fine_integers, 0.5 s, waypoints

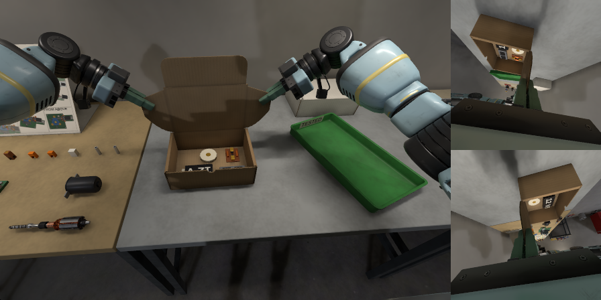R 666 -159 189, 2 77 -64, -100 2 -2, 2. L 666 159 189, 2 -76 -65, 100 2 1, 2. Base. Head -5 46. Camera 177 -7 500, 69 -6 -72, -9 -100 0
66558,-15912,18898,-16828,17000,7727,237,66611,15890,18944,16956,17113,-7660,237,0,0,0,-876,8039

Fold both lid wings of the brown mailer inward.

64635,-15477,18878,-12537,19630,5681,0,64624,15467,18879,12652,19699,-5628,0,-2,-2,0,-871,8039
